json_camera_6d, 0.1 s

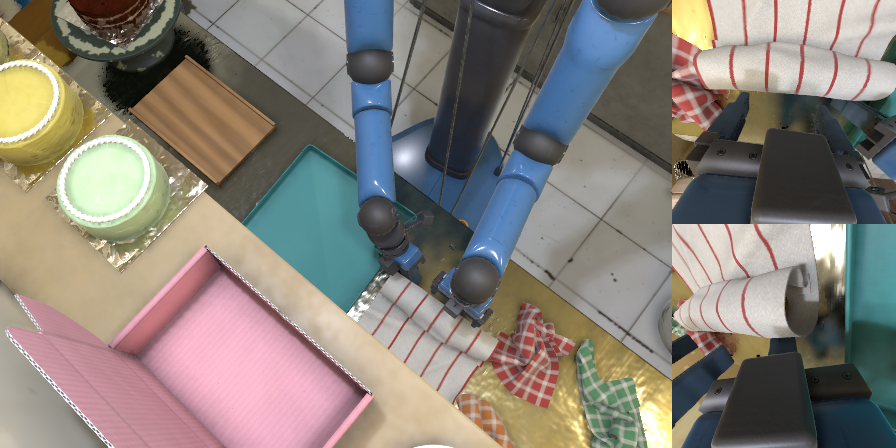R 173 119 1261, 41 60 69, -60 -39 70, 0. L 250 165 1175, 5 32 95, -74 -62 25, 94. Base. Camera 2078, -5 -33 -94
{"right": {"position": [0.173, 0.119, 1.261], "rotation": [-0.686, 0.699, -0.203, -0.602, -0.388, 0.698], "gripper": 0.000}, "left": {"position": [0.250, 0.165, 1.175], "rotation": [-0.667, 0.717, -0.205, -0.743, -0.619, 0.253], "gripper": 0.094}, "base": [0.000, 0.000, 0.000]}

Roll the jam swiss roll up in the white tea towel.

{"right": {"position": [0.173, 0.119, 1.261], "rotation": [-0.686, 0.699, -0.203, -0.602, -0.388, 0.698], "gripper": 0.000}, "left": {"position": [0.254, 0.161, 1.177], "rotation": [-0.666, 0.718, -0.205, -0.744, -0.618, 0.253], "gripper": 0.094}, "base": [0.000, 0.000, 0.000]}
